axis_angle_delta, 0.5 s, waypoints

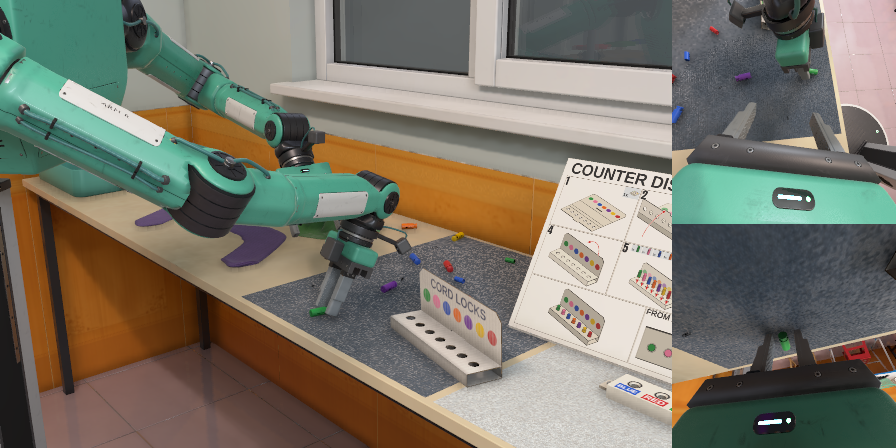R 496 131 17, -35 -26 -90, 61 -79 -1, 29. L 447 273 116, 37 -50 -78, -81 -59 -2, 80. Camera 766 -1111 552, -19 94 -29, 98 19 -2

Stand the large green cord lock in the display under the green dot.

right position: -0.2 -0.1 -0.2; rotation: -0.41 0.84 -0.37 0.1
left rotation: -0.35 -0.88 -0.32 0.1
